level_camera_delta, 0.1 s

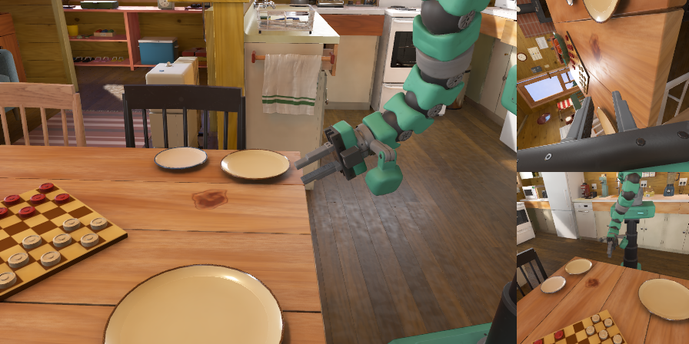R 98 378 765, -89 42 -19, 41 91 7, 28. Camera 459, 0 45 90, 100 -1 0

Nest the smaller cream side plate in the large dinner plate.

R506502558501511501500
